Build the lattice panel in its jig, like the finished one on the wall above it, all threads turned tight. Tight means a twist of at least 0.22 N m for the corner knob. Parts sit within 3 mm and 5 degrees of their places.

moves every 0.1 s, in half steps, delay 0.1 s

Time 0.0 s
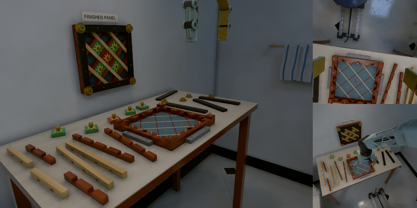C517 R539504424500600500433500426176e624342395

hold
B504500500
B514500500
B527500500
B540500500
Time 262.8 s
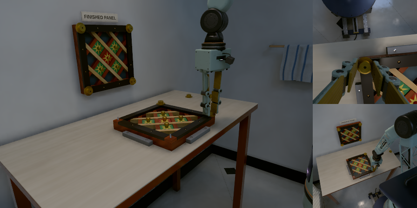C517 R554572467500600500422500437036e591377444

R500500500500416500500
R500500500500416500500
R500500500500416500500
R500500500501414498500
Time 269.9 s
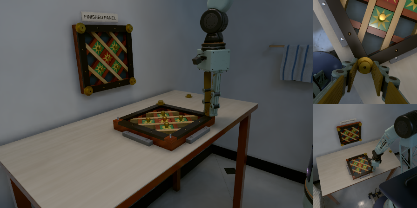C517 R554572467500600500472500596036e591377444

hold
hold
R500500500500500500464
hold
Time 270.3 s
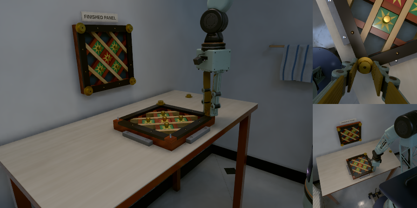C517 R554572467500600500466500594036e591377444

hold
hold
hold
hold
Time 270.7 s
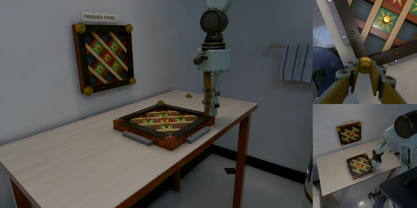C517 R554572467500600500466500594025e591377444

R500500500500502500500
R500500500500514500500
R500500500500528500500
R500500500500538500500
R500500500500540500500
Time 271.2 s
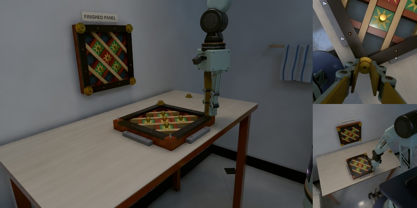C517 R554572467500600500474500597025e591377444

R500500500500540500500
R500500500500540500500
R500500500500540500500
R500500500500538500500
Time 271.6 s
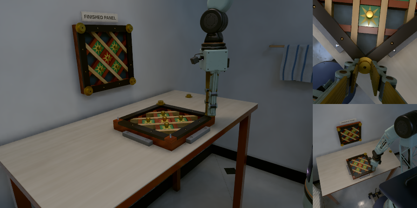C517 R554572467500600500500500600027e590377444

R500500500500534500500
R500500500500526500500
R500500500500516500500
hold
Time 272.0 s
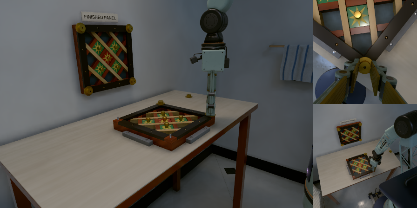C517 R554572467500600500523500597027e590377444

hold
R500498500500502500511
hold
hold
hold
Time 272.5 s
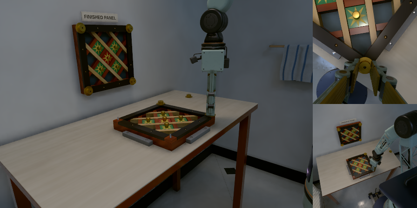C517 R554572467500600500525500597032e590377444

R500500500
hold
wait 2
R501476509500494500500
R499454522500486500508
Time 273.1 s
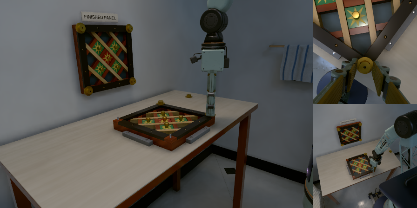C517 R554572467500600500525500597038e591377444

R498450551500466500500
R495468578500446500500
R494484595501434498500
R495494598501432498500
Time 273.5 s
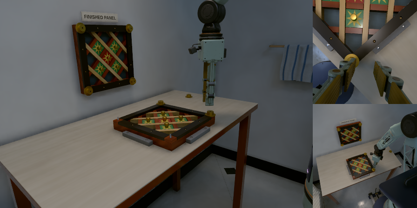C517 R553563479499600499496501600046e599374445

R494502600503430499500
R496502601503432499500
R496502601504432500500
R495502602504430500500
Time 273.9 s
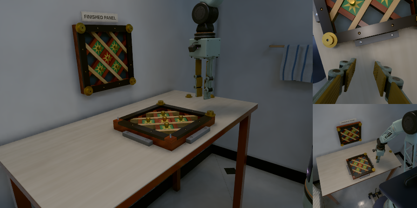C517 R552562499500600498449502586046e599378456

R495502602504428500500
R494500604504428500500
R496502605504430500500
R494502604504430502500
